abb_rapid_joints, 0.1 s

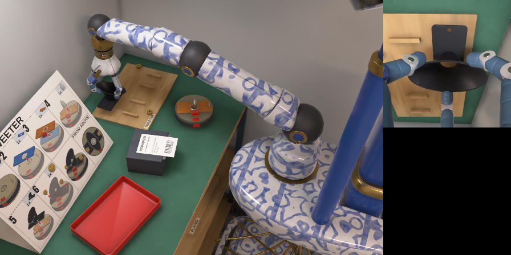R joints -2 63 -19 38 17 81 16, 699 -43 909, 0 0 -100, 90 -43 0, 61, tips 0 -39 146, 32 18 146, -35 20 146. Torso joints 493. Base. Camera 27 888 1946, 25 -63 -74, -92 -39 1
MoveAbsJ [-2.1,62.9,-19.1,37.5,17.3,81.0,16.1], vmax, fine, tool0;
g_MoveTo 61.4;
Set_thumb [0.0,-39.1,146.1];
Set_index [32.0,18.0,145.6];
Set_middle [-34.7,20.3,146.3];
Set_torso [493.1];
Set_base [0.0,0.0,0.0];

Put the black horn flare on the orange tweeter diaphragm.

MoveAbsJ [-2.1,63.0,-19.1,37.5,17.3,81.1,16.1], vmax, fine, tool0;
g_MoveTo 46.5;
Set_thumb [0.0,-32.5,144.8];
Set_index [24.0,17.0,144.6];
Set_middle [-24.7,12.2,143.3];
Set_base [0.0,-0.1,0.0];
